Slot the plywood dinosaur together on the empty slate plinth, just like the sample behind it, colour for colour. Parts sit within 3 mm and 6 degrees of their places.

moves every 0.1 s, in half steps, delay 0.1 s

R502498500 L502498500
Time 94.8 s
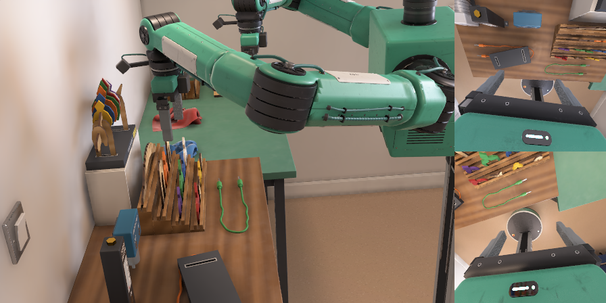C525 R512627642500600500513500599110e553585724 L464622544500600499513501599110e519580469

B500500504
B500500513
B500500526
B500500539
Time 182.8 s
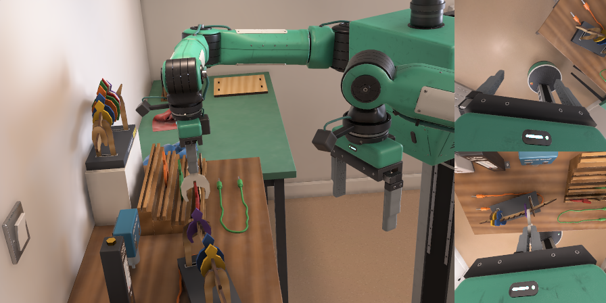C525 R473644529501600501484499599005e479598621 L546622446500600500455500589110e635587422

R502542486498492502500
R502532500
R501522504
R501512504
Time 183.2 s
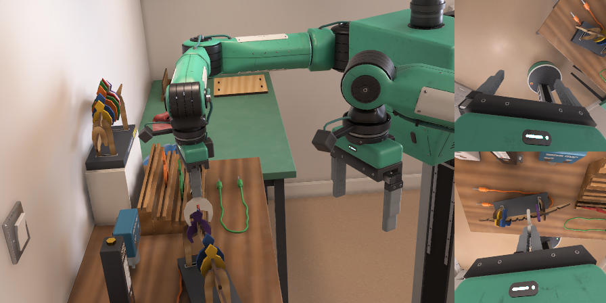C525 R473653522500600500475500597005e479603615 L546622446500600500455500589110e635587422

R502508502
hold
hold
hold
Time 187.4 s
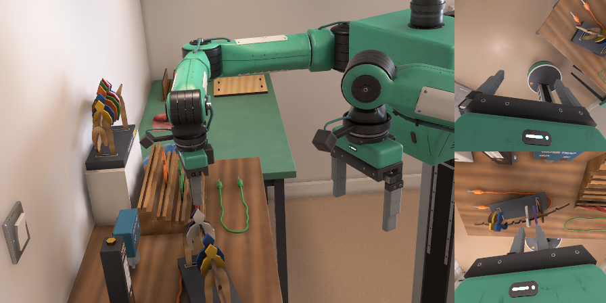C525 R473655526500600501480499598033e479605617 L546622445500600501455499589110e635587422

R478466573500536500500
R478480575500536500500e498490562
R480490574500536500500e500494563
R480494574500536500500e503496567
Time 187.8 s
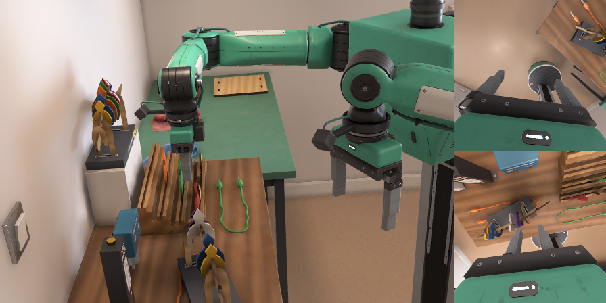C525 R468649541500600501507499600034e478601631 L546622446500600501455499589110e635587422

R480496574500536500500
R480498576500536498500
R480500576500536500500
R480506574500536500500
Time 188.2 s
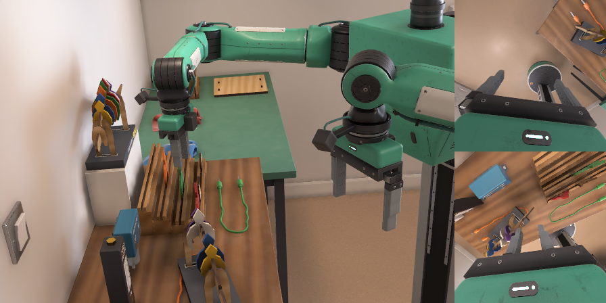C525 R463649557501600501534499594034e480601647 L546622446500600501455499589110e635587422

R480506574500536500500
R480506574500534500500
R480508574500534500500
R480512574500536500500
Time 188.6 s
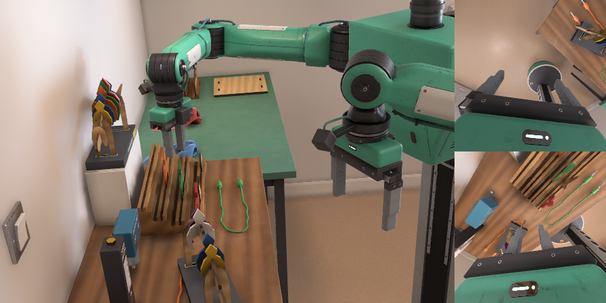C525 R458650574500600500558500581034e483602661 L546622446500600501455499589110e635587422

R480514574500536500500
R480514574502536500500
R481514572502536500500e523504548
R481516572500536500500e523500544
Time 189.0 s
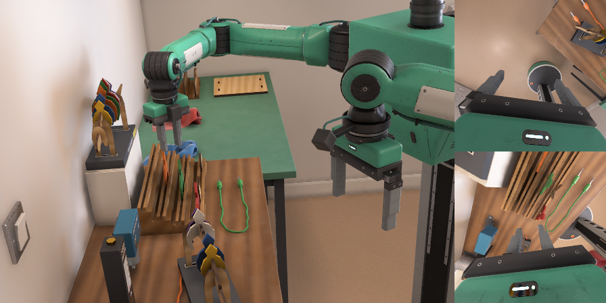C525 R454654590500600501579499562034e488604674 L546622446500600500455500589110e635587422

R481518572500536500500
R481518572500536500500
R481522572500534500500
R481526572500534502500
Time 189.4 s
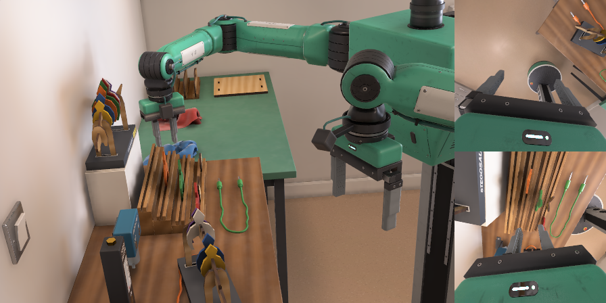C525 R449658606501600501593499537034e495605685 L546622446500600500455500589110e635587422

R480530574500536502500
R481534572500536500500
R481546568500534500500
R485558558502528500500
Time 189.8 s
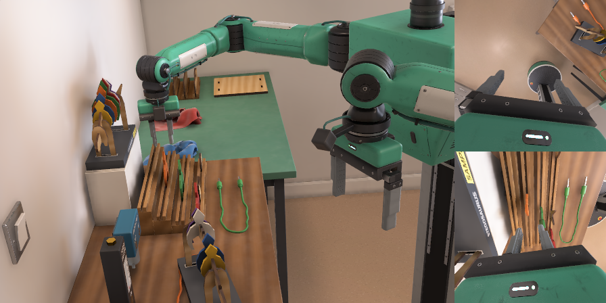C525 R444666622501600500599499511034e501608694 L546622446500600500455500589110e635587422

R490556535502516500500
R498546510500506500500e500504500
R502534500
R502522500
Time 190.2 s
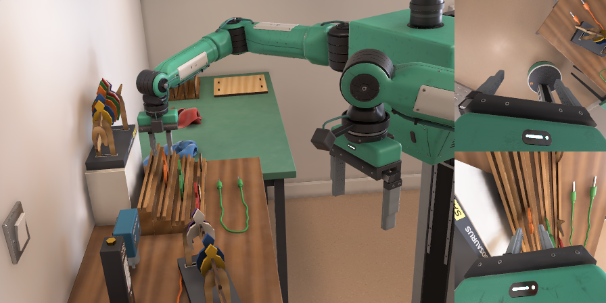C525 R442678629501600501600499500034e504610697 L546622446500600500455500589110e635587422

R504512501
R504506501
R502502500
hold
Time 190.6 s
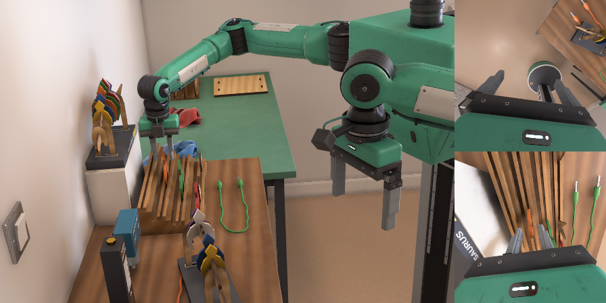C525 R443681629501600501600499500034e504611697 L546622446500600500455500589110e635587422

R502498498
hold
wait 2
R502498498
hold
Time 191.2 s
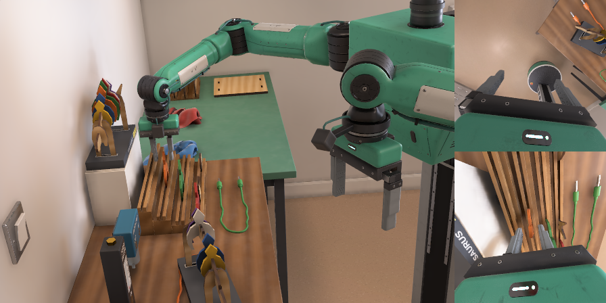C525 R442681629501600501600499500034e503611697 L546622446500600500455500589110e635587422

hold
hold
R504498499
R505500497500500502466
hold
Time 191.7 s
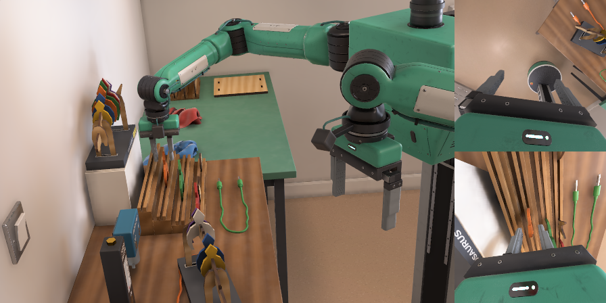C525 R443681628501600501600499500034e503611697 L546622446500600500455500589110e635587422

hold
hold
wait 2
R504478501
R505458497500498500500
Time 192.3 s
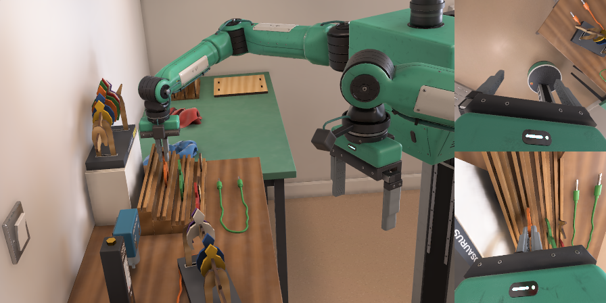C525 R443681628500600501600500500005e503611697 L546622446500600500455500589110e635587422

R507436481500490500500
R514422462500482500500
R520426440500474498500
R524436423500468498500
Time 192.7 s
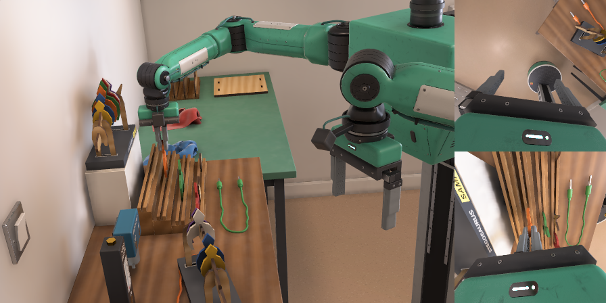C525 R444669624500600501600500507005e502609696 L546622446500600500455500589110e635587422

R527450417500466500500e463484450
R527456417500464500500e465482450
R527462419500464500500e463486441
R527466417500464500500e463488437
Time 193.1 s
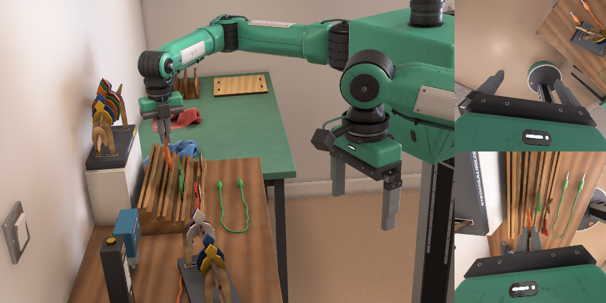C525 R449657606501600501594499533005e495605686 L546622446500600500455500589110e635587422

R527468417500464500500
R527472417500464500500
R527474417498464500500
R527478419498464500500
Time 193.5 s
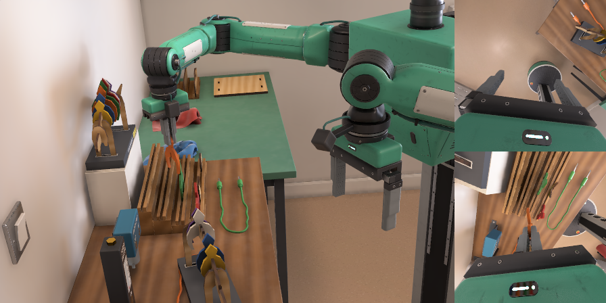C525 R455650587500600501582499558005e488602673 L546622446500600500455500589110e635587422

R525480419500464500500
R525480417500464500500
R527482417498464500500e480486422
R527486419498464500500
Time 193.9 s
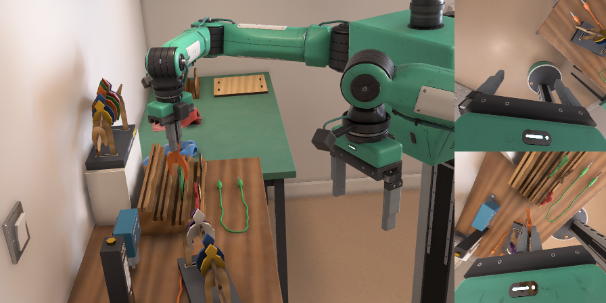C525 R460646568501600501562499578005e482601657 L546622446500600500455500589110e635587422

R527488421500464502500
R527490419500464502500
R525490419500464500500
R525492419500464500500
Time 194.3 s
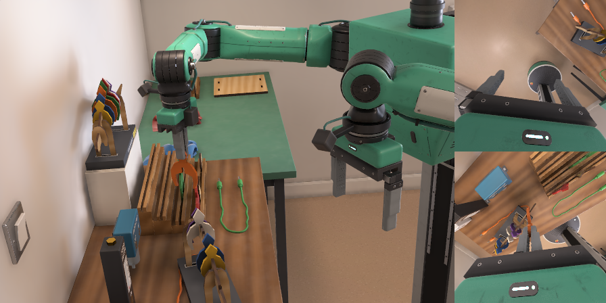C525 R465643549500600501538499592005e479598640 L546622446500600500455500589110e635587422

R527496419498464500500
R527500419498464500500
R525504421500464500500
R525510421500466502500
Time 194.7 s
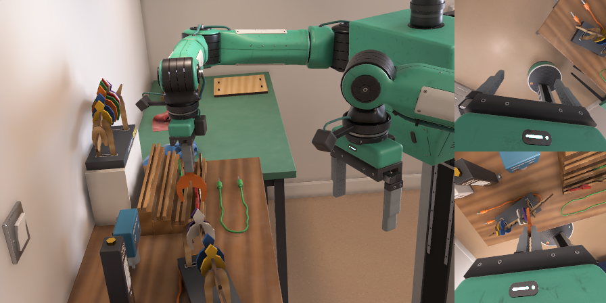C525 R471643530501600501511499599005e479598622 L546622446500600500455500589110e635587422

R525518421498466502500
R524526427498466500500
R519532446498474500500
R511532467498484500500
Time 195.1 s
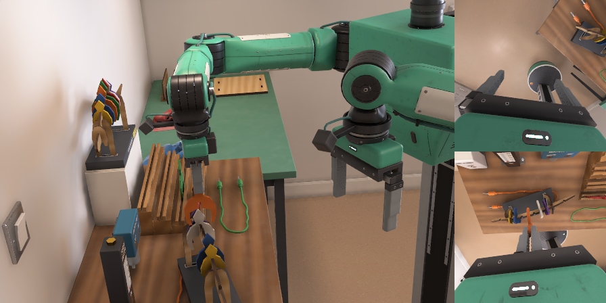C525 R476647512501600501484499599005e482600605 L546622445500600501455500589110e635587422

R506526485500492500500
R505520495
R502514500
R502508502
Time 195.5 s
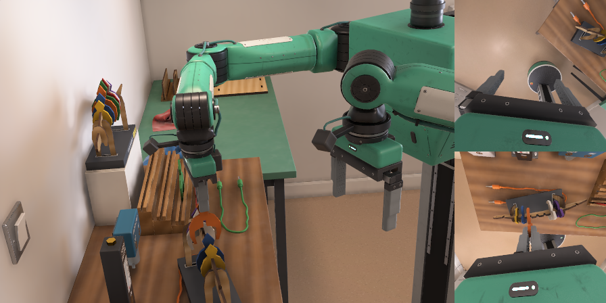C525 R478653507501600501476499597005e483603599 L546622446500600500455500589110e635587422

hold
hold
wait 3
R499498506
hold
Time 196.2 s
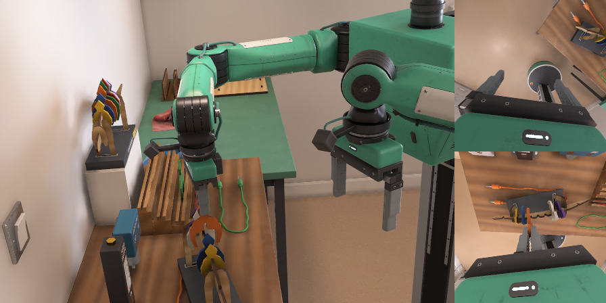C525 R478655507501600501476499597005e483604599 L546622446500600501455499589110e635587422

hold
R501498504500498500500
hold
hold
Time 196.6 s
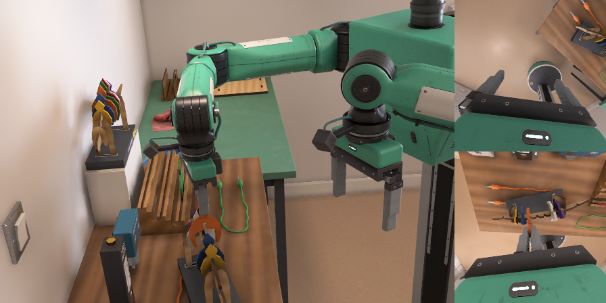C525 R477655507501600501476499597005e483604600 L546622446500600501455499589110e635587422

hold
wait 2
R504516503
R504532503498500500500
R501534504
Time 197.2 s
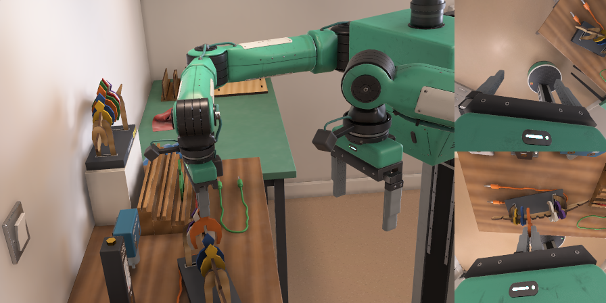C525 R478657507501600501475499597005e483604600 L546622446500600501455499589110e635587422

R499526504
R502526502
R502524502
R502522502
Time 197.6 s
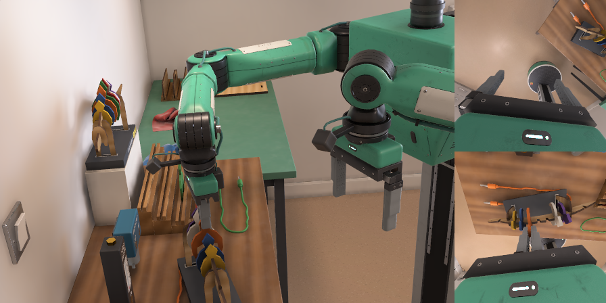C525 R478664507501600500475500597005e483608600 L546622446500600501455499589110e635587422

R501520504
R501516504
R502512502
R502506502
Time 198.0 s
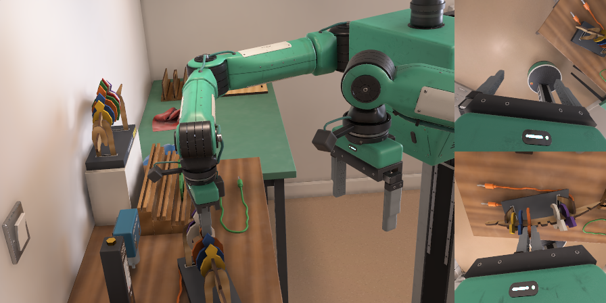C525 R478668507501600500475500597005e483611600 L546622446500600501455499589110e635587422

hold
hold
hold
R501502504500500500510
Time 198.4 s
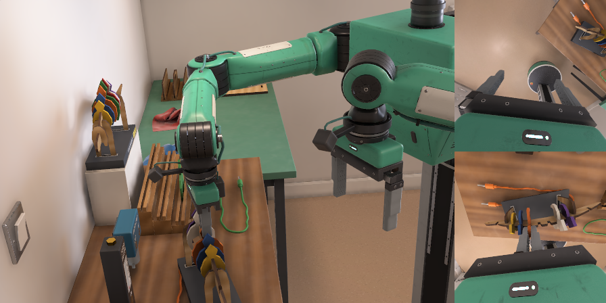C525 R478668507500600500475500597005e483611600 L546622446500600501455499589110e635587422

R502498502500500500508
R502498502
hold
hold
hold
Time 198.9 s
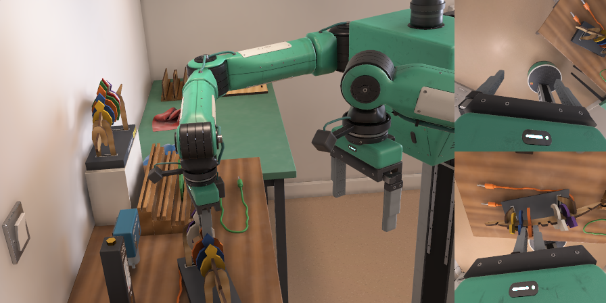C525 R478669507500600500475500597013e483611600 L546622446500600501455499589110e635587422

hold
hold
R502480502
R501460504500502500500e500474498
R501438508500504500500
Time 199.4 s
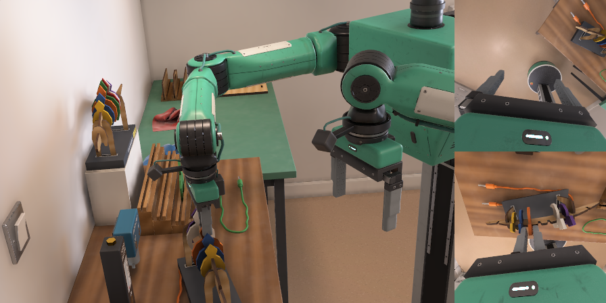C525 R478666507500600500476500597013e483610600 L546622446500600501455499589110e635587422

R499426516500508500521
R497436534500518500500
R494454552500528500500
R495474558500534500500
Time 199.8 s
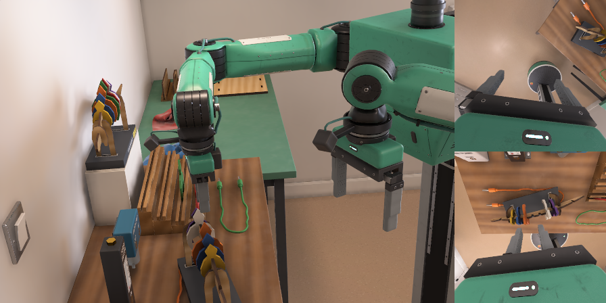C525 R477652512500600500486500599034e482602604 L546622445500600501455499589110e635587422

R493486560500536500500
R493494560500536500500
R495498560500536500500
R495504560500536500500
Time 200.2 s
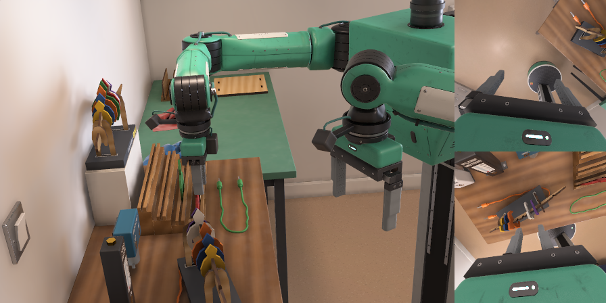C525 R475650525500600500513500599034e480600616 L546622446500600501455499589110e635587422

R493506560500536500500
R493508560500536498500
R494510562500536498500
R494512562500536500500
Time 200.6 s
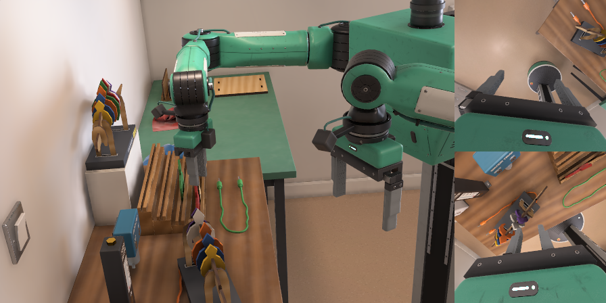C525 R474651537500600500541500591034e478601629 L546622446500600501455499589110e635587422

R493512560500536500500
R493514558500536500500
R495518558500534500500
R495520560500534500500
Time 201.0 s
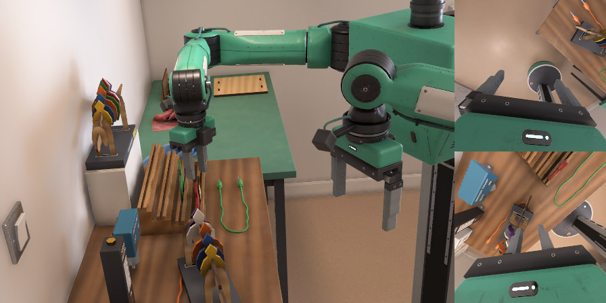C525 R472655550500600500564500577034e479603641 L546622446500600501455499589110e635587422

R493520560500536500500
R493520560500536500500
R495522560500536500500
R495524560500536500500
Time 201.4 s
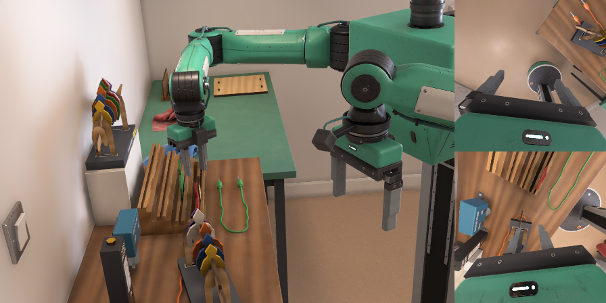C525 R470660563500600500583500556034e481606654 L546622446500600501455499589110e635587422

R495526558500534500500e515506549
R493528558500536500500
R493530558500536500500
R495536558500534500500
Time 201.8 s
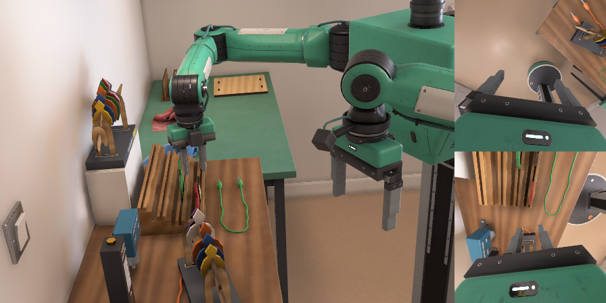C525 R469666576500600500595500531034e485608666 L546622446500600501455499589110e635587422

R495542558500534500500
R494552554500534500500
R495560546500530500500
R498558528500516500500
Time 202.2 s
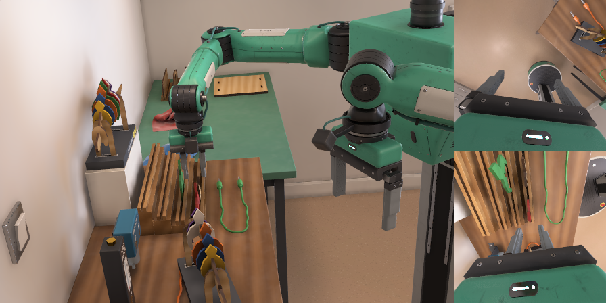C525 R467677588500600500600500505034e490612677 L546622446500600500455500589110e635587422

R500550512500506500500
R502534502
R502522498
R502514500
